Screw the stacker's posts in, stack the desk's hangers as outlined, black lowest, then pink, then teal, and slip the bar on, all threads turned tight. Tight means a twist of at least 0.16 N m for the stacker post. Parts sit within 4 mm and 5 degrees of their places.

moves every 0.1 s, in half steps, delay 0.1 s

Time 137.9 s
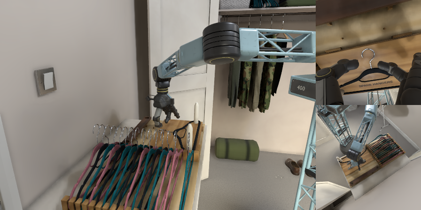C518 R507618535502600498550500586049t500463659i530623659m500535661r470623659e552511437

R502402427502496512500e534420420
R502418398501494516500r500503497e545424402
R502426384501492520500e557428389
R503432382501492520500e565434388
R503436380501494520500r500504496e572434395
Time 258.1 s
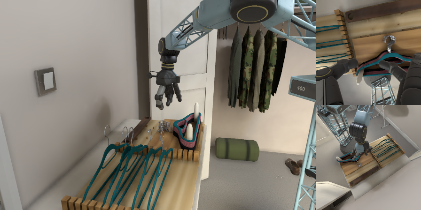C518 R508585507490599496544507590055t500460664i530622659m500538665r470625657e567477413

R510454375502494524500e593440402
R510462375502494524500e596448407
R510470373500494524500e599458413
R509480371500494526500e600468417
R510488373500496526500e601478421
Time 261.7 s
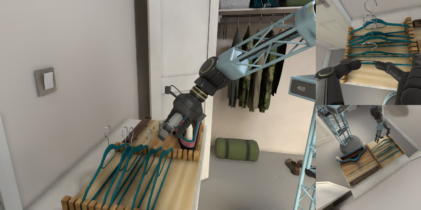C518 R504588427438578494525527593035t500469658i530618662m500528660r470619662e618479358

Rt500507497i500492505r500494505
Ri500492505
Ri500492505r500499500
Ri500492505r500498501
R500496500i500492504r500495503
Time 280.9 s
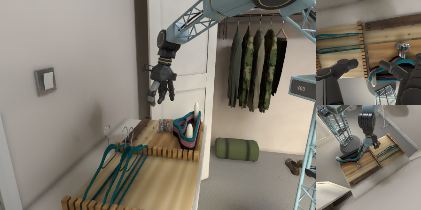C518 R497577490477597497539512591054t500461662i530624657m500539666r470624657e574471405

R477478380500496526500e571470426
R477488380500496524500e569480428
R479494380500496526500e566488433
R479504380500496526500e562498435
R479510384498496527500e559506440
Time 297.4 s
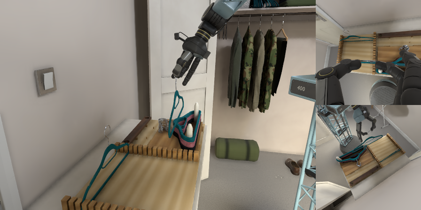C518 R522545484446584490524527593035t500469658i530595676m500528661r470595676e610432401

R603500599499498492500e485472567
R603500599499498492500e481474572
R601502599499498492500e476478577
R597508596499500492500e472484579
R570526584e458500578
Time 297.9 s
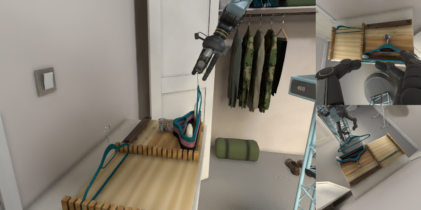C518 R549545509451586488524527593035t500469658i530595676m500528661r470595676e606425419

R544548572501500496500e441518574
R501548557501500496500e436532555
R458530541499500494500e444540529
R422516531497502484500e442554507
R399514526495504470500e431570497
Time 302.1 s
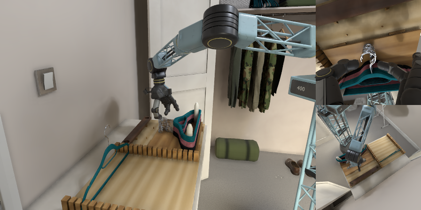C518 R507607536511599493550500587047t500463658i530621660m500534660r470620661e552499445

R497396480500480502500t500498503i500502498m500502503e518438473
R490414461499456504500t500499502m500502503r500501499e522440462
R486440441497434507500r500501499e525442455
R480458428493420509500i500503497e528444457
R480464424491416508500e527444467
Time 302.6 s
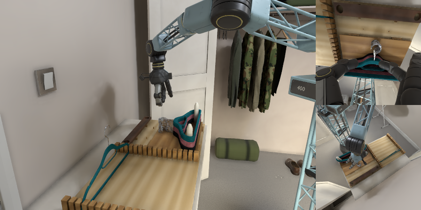C518 R504586526508600496515503599054t500461663i530621660m500538665r470623659e557483437

R478466427489414506500t500499500e525446480
R478466427486414504500t500499501e522450488
R478466425484414503500e521456495
R477466423484414501500i500504496e518464497
R478464425484414499500e516470497
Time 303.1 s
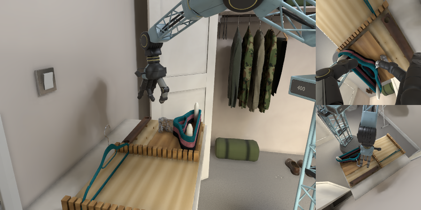C518 R498577506509599490440513579055t500460663i530622660m500538665r470623658e564469432

R478464425486414498500e512476498
R478466425487414496500e511482494
R477466423487414496500e509486492
R475466423489416496500e508490489
R477470423489416496500e508494485
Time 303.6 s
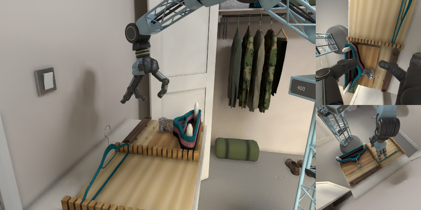C518 R492568486520597490403521510055t500460664i530622660m500538665r470623658e567463430

R477478421489418496500
R475488423491420493500i500505496
R475500423491424491500
R475512421490428489500i500502498e491532481
R477520419490430487500e486544478
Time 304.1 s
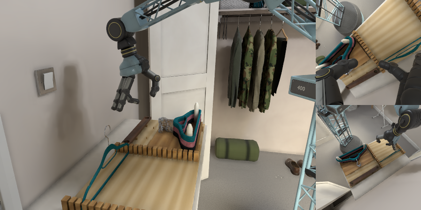C518 R486565466530595500424524440055t500460664i530625657m500538665r470623658e568464426

R477526421494434487500
R479524433496442488500
R483520444496452490500
R487516459497466492500
R492510473499478494500
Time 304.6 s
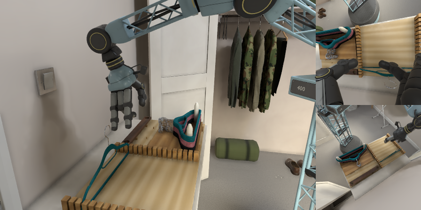C518 R481570448537592514468526409055t500460664i530625657m500538665r470623658e565475421

R496506487500488498500
hold
hold
hold
B502500500
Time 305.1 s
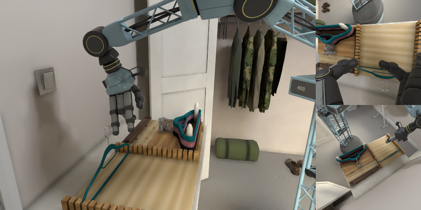C518 R480571446538591516476527407055t500460664i530625657m500538665r470623658e565477419

B511500500
B526500500
B541500501
B548500501
B546500501
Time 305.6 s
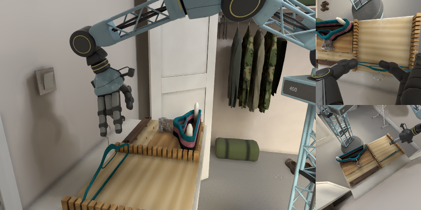C518 R468571442537591516476526407055t500460664i530625657m500538665r470623658e555477417

B535500501
B519500500
hold
hold
hold
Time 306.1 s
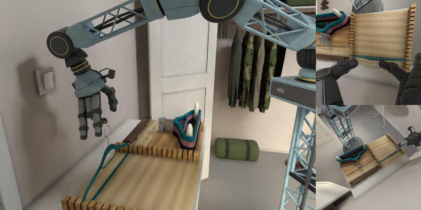C518 R456571439538591516476527407055t500460664i530625657m500538665r470623658e541478413

hold
hold
hold
R500512502
R500524502
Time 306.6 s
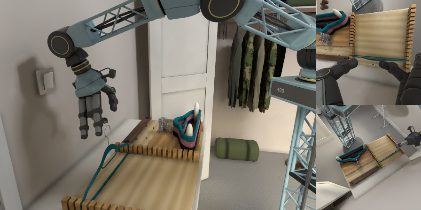C518 R456571439538591516476527407055t500460664i530625657m500538665r470623658e541477413

R500522502
R500508502
hold
hold
hold
R496516501t500501500m500498500r500501499
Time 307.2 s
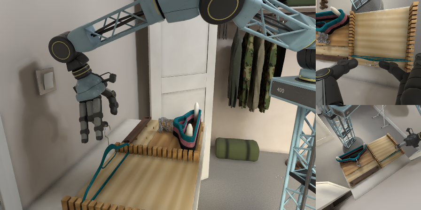C518 R456575439538591516476527407055t500460664i530625657m500538665r470623658e540479413

R488534504t500503499i500496503m500494499r500499500
R485546504t500503495i500499500m500497495r500502498
R485544504t500501499i500500501m500498499r500502498
R486538502t500499499i500503498m500502499r500505496
R488530504t500502497m500498498
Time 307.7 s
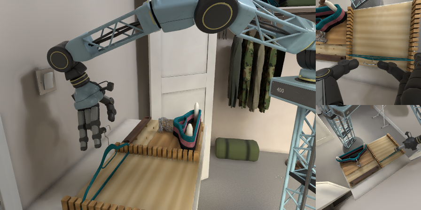C518 R453583440538591516476527407048t500463661i530623658m500534662r470621661e537486415

R494518503t500506497m500495497
Rt500504498m500497498
Rm500497499
Rt500501500m500495500
Rt500503500
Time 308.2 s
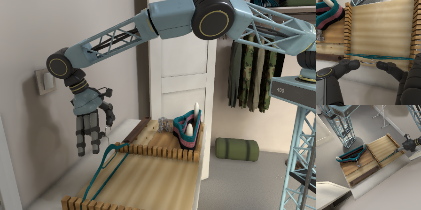C518 R452587440538591516476527407041t500466658i530625657m500531660r470625657e536489416

Rt500502500m500499500
Rt500504499i500498501m500497498r500498502
Rt500506499i500495505m500493497r500494505
Rt500507498i500493506m500490496r500492506
Ri500492506r500492506
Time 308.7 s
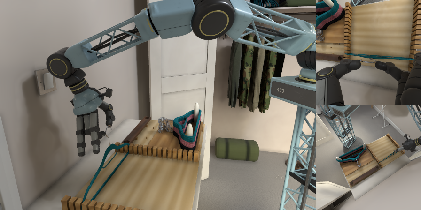C518 R452587440538591516476527407036t500469658i530622659m500528660r470623659e536489416

Rt500507497i500492506r500492506
Ri500492506r500492505
Ri500492505r500492505
Ri500492505r500492505
Ri500492505r500492505
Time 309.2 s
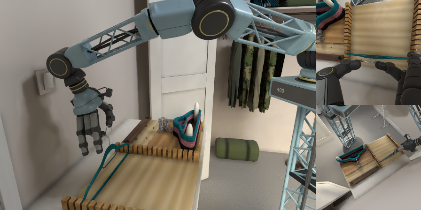C518 R452587440538591516476527407036t500469658i530610668m500528660r470609668e536489416

Ri500492505r500492505
R500496500i500493504r500491504
R500472500
R500442500r500495502e508476497
R502408500e512460498
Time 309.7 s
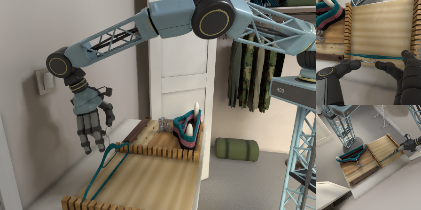C518 R452585440538591516476527407035t500469658i530599675m500528660r470596675e536488417

R502388500e515450504
R503374504e516444510
R508376511e516444512
R522392535
R539416567
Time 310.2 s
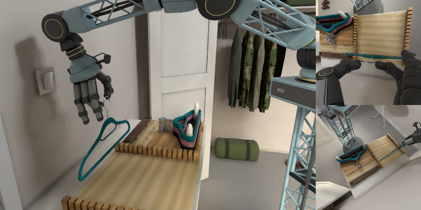C518 R453557441537591516476526407035t500469658i530599675m500528660r470594676e541474417

R556450598
R563480614
R568498619e527446516
R568500621e523454519
R568500619e520458525
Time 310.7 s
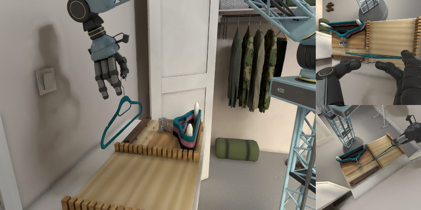C518 R467545466537591516476526406035t500469658i530599675m500528660r470594676e549455422

R568500619502504500500e517462532
R572500606502520500500e511470533
R572500586502540500500e505478534
R572500559502562500500e501484532
R571498539500578498500e503488530
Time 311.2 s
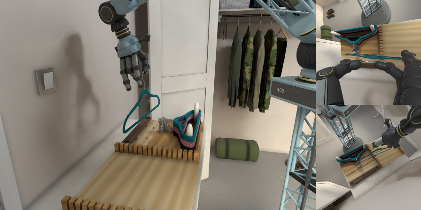C518 R486545493539591510462526411035t500469658i530599675m500528660r470594676e553446430

R571498529500588498500e504486528
R573500527500590498500e508482527
R573500527500588500500e514476524
R575498528498588500500e520472523
R575498526498590500500e521472519
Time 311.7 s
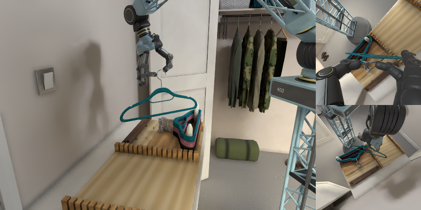C518 R505545501535591480411527463035t500469658i530599675m500528660r470594676e556441437

R575498526498590498500e525470514
R575498527500588498500e528468512
R577500526500588500500e532466507
R579500524500588500500e533468501
R576498522500588500500e534468495
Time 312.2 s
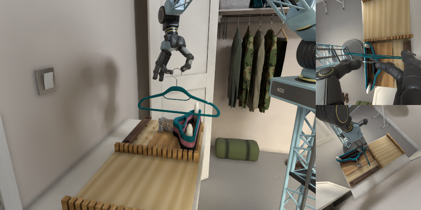C518 R524545508509591460413526541035t500469658i530599675m500528660r470594676e563432440

R576498522500586498500e533470491
R576498522500586498500e534474484
R576500522500588500500e533478477
R574500521500588500500e530482471
R570500519500582500500e523488466
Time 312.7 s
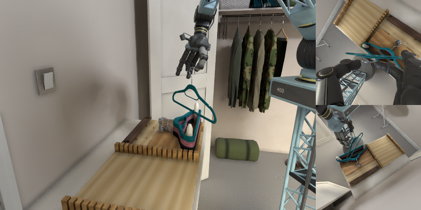C518 R544545514477591466470527592035t500469658i530599675m500528660r470594676e572425437

R562506520500572498500e511500466
R543532530500550498500e482514501
R520556539502528498500e457528535
R476548540499512496500e449536535
R438526530498504490500e451542512
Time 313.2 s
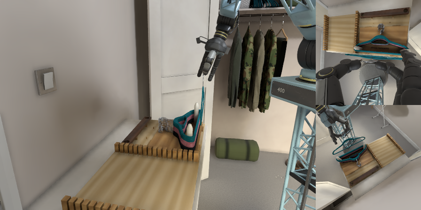C518 R557551521462591483523527593035t500469658i530599675m500528660r470594676e571426436

R408514523497502478500e442560491
R397516525495504468500e427580487
R393528527495508466500e422590494
R397540525497508470500e426592504
R406554521500510476500e435592508
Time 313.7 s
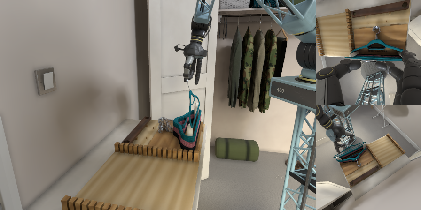C518 R535558529481596481534525591035t500469658i530599675m500528660r470594676e553443436

R416566520503510479500e441592511
R428580518503510483500e449588510
R439588514506508487500e455586509
R451596510509506491500e462582502
R465592508509506492500e467576499
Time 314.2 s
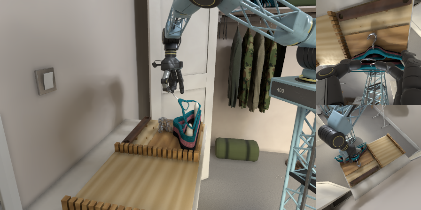C518 R514576534500599483546515588035t500469658i530599675m500528660r470594676e538468439

R482560503e481548497
R494522503
hold
hold
R494532499504500497500
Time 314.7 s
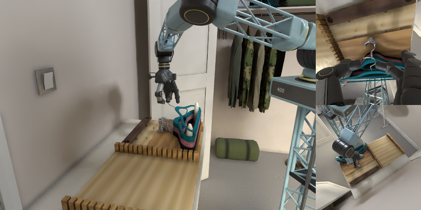C518 R510589535503599486548510587035t500469658i530599675m500528660r470594676e533479439

R488566500507502493500
R486580502507502491500e481566495
R490570504507502493500e483562497
R494558501505502493500e489552492
R494546499505500495500
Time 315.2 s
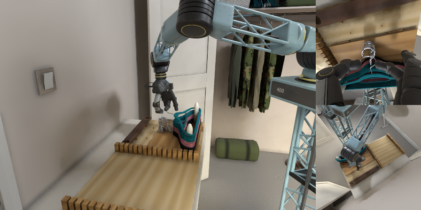C518 R507604536509599491550504587035t500469658i530599675m500528660r470594676e530490439

R496528499504500497500
R500510500t500507496i500498500m500491497
hold
Ri500498501
hold
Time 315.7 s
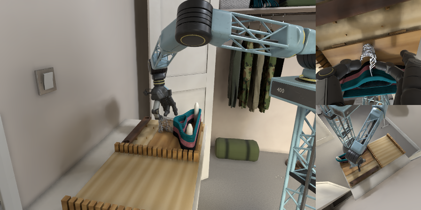C518 R507610536511599493550500586034t500470658i530596675m500527660r470594676e529496438

R500498502
hold
hold
R502500502
hold
hold
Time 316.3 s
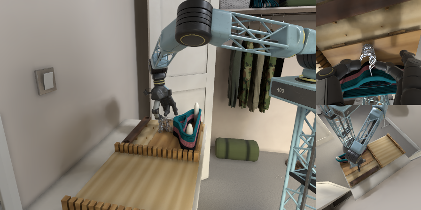C518 R507610536511599494550500586034t500470658i530596676m500527660r470594676e529496438

Rt500505498i500499500m500493498
Rt500502499i500499500m500498499
Rt500499500i500501500m500501500
Ri500501500
Rt500498500m500501500
Rm500502500
Rt500496500m500504500
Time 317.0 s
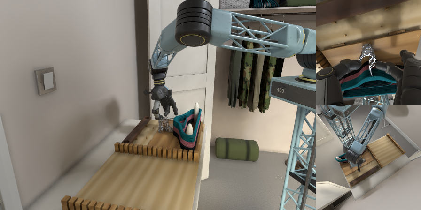C518 R507610536511599493550500586036t500469658i530596676m500528660r470594676e529496438

Rt500496500i500512493m500505500r500513494
Ri500520488r500517491
Ri500520487r500519488
R500496500t500497502i500515489m500503502r500516489
R500480500t500496504i500510492m500504505r500513490
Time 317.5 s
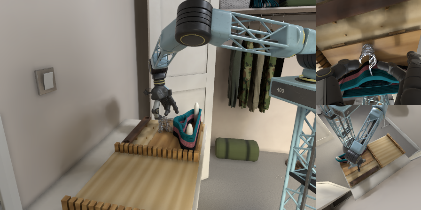C518 R507610536511599493550500586045t500465658i530613666m500533660r470610668e529496438

R500462500t500498502m500502502r500508493
R500448500t500495506i500504497m500504505e507474493
R500442500t500497505i500502498m500501501r500503498e507474493
R500450498t500496506m500504506
R500462500t500494509m500506510
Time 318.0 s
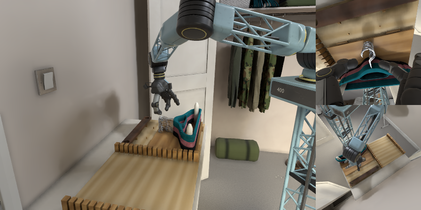C518 R507600536511599493550500586056t500459664i530624658m500539666r470624657e530490437

R500480500t500494508m500506510
Rt500496506
hold
Rm500500501
hold
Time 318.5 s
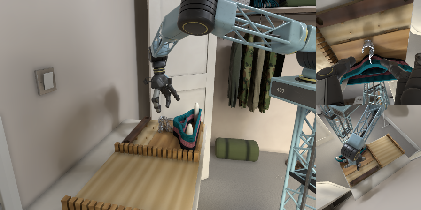C518 R507595536511599493550500586071t500451675i530624657m500545676r470625657e531487436

hold
Rt500499500i500499501m500502501r500498501
Rt500489503i500491507m500512503r500491507
Rt500471505i500479515m500528504r500480514
Rt500462501i500473517m500533501r500473516
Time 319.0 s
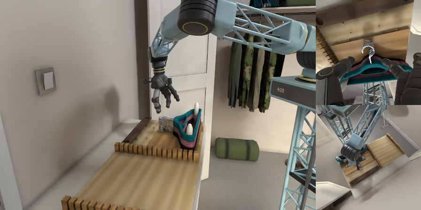C518 R507595536511599493550500586085t500445677i530619661m500554679r470619662e531487436

Rt500468498i500476514m500530498r500475514
Rt500482496
Rt500492497m500509498
Ri500497501r500498501
Rt500497499
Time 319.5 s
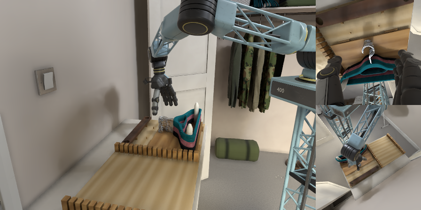C518 R507595536511599493550500586152t500410676i530592678m500590678r470591678e531487436

R492500501500506500500t500502500i500496500m500497500r500496500
R481502505500518502500t500507500i500493500m500493500r500493500
R465502510503532504500t500510500i500491500m500491500r500491500e494518511
R452504514505544503500t500510500i500490500m500490500r500491500e492524513
R437504514505554505500t500509500i500490500m500490500r500490500e490528516
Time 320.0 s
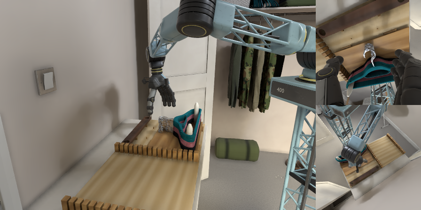C518 R501596538509599493564500577141t500417676i530581679m500581679r470581678e531489438

R428504518507562507500t500507499i500490499m500490499r500490499e490530516
R424506518507566507500t500506499i500490499m500490499r500490499e490534516
R422506519509568505500t500506500i500490500m500490500r500490500e492536513
R426514518509568505500t500507500i500490500m500490500r500490500e490540516
R433526515507568503500t500508500i500489500m500489500r500489500e491546518
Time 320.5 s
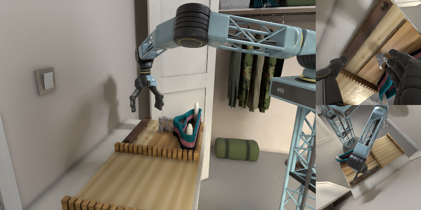C518 R482597542502600497596499529114t500427676i530565678m500565678r470565678e528498442

R449546510505562503500t500509500i500489500m500489500r500489500e491550518
R466564505504554501500t500509500i500489500m500489500r500489500e494548511
R482562503502542502500t500510500i500489500m500490500r500489500e495546507
R490548502500530502500t500510500i500495500m500495500r500495500
R494530501500518502500t500510500i500496500m500496500r500496500
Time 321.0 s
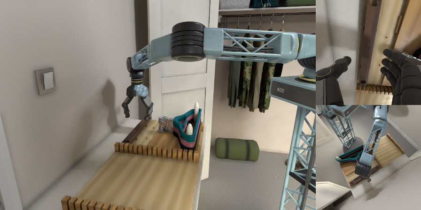C518 R472610544501600500598499480086t500439676i530548678m500548678r470548678e526510446

R496512501t500510500
Rt500499500
R500500500t500502500i500497500m500497500r500496500
Rt500502500i500499500m500499500r500499500
Rt500505500
Rt500505500i500501500m500501500
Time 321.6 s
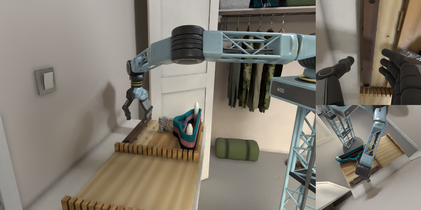C518 R471613545500600500597500475074t500447676i530545678m500545678r470545678e526513447

Rt500502500i500499500m500499500r500499500
Rt500502500i500501500m500501500r500501500
R502510500t500503500i500499500m500499500r500499500
R502530498500500498500
R500546498499500496500t500506499i500496500m500496500r500496500
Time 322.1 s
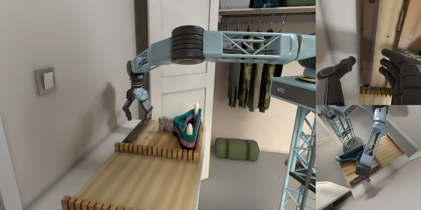C518 R471615545500600500597500475069t500452676i530545678m500545678r470545678e526513447

R500554498499500496500t500503500i500497500m500497500r500497500e498538511
R500550500499502496500t500502500i500499500m500499500r500499500e499534508
R500544500t500505500i500497500m500497500r500497500e500530510
R500528500500500498500t500501500i500498500m500499500r500499500e499520508
R500512500t500504500i500495500m500495500r500495500
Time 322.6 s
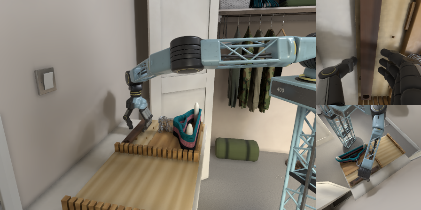C518 R471627544504600499597496474061t500457676i530541678m500541678r470541678e525521450

Rt500506500i500493500m500493500r500493500
Rt500510500i500490500m500490500r500490500
Rt500508500i500494500m500494500r500494500
Rt500506498i500497499m500497499
Rt500511497i500494499m500494499r500494499
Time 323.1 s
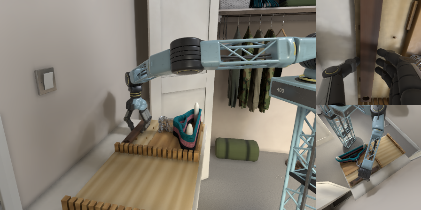C518 R471628544504600499597496475043t500466676i530532678m500532678r470532678e525523450

Rt500514496i500492498m500492498r500492498
hold
Rt500513496i500492498m500492498r500493498
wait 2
R502474500t500513497
R502444500
R500414498e502454486
